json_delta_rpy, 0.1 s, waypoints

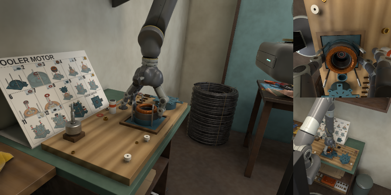R 512 -37 80, 1 0 -100, 98 -19 1, 88, tips 0 -59 176, 30 95 177, 0 53 178, -30 95 177. Camera 305 635 379, 28 -90 -34, -95 -32 6

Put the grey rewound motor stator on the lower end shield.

{"arm": {"position": {"x": -0.1, "y": 0.0, "z": 0.8}, "rotation": {"roll": -0.1, "pitch": 0.6, "yaw": -0.5}, "grip": 0.62, "thumb": {"thumb_x": 0.0, "thumb_y": -3.1, "thumb_z": 0.1}, "index": {"index_x": 0.0, "index_y": -0.1, "index_z": 0.1}, "middle": {"middle_x": 0.0, "middle_y": 3.8, "middle_z": 0.2}, "ring": {"ring_x": 0.0, "ring_y": -0.1, "ring_z": 0.1}}}
